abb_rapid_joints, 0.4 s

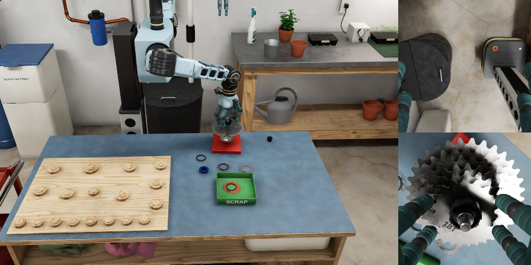R joints -14 115 3 121 106 -68 -7, 386 -359 144, 0 0 -100, 78 63 0, 59, tips 19 -38 131, 19 38 131, -19 38 131, -19 -38 131. L joints 5 134 7 92 134 -98 96, 383 422 397, 0 0 -100, 0 -100 0, 112, tips 19 66 131, 19 -66 131, -19 -66 131, -19 66 131. Torso joints 755. Base. Camera 277 -1733 1031, -1 82 -57, 100 1 0
T_ROB_R: MoveAbsJ [-13.6,114.6,3.5,120.7,105.7,-68.5,-7.2], vmax, fine, tool0;
T_ROB_R: g_MoveTo 59.3;
T_ROB_R: Set_thumb [18.7,-38.0,130.8];
T_ROB_R: Set_index [18.6,37.6,130.7];
T_ROB_R: Set_middle [-18.6,37.7,130.9];
T_ROB_R: Set_ring [-18.6,-38.2,130.7];
T_ROB_L: MoveAbsJ [4.8,133.5,6.5,91.9,134.4,-98.2,96.0], vmax, fine, tool0;
T_ROB_L: g_MoveTo 111.7;
T_ROB_L: Set_thumb [18.6,66.1,131.1];
T_ROB_L: Set_index [18.6,-66.1,131.0];
T_ROB_L: Set_middle [-18.6,-66.1,131.0];
T_ROB_L: Set_ring [-18.6,66.1,131.0];
Set_torso [754.6];
Set_base [0.0,0.0,0.0];

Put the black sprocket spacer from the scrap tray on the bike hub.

T_ROB_R: MoveAbsJ [0.4,111.4,-7.0,114.3,107.3,-75.4,-19.9], vmax, fine, tool0;
T_ROB_R: g_MoveTo 59.8;
T_ROB_R: Set_thumb [18.7,-37.6,130.9];
T_ROB_R: Set_index [18.6,37.5,130.7];
T_ROB_R: Set_middle [-18.6,38.1,130.9];
T_ROB_R: Set_ring [-18.6,-38.6,130.7];
T_ROB_L: MoveAbsJ [4.7,133.6,6.6,91.8,134.4,-98.3,96.0], vmax, fine, tool0;
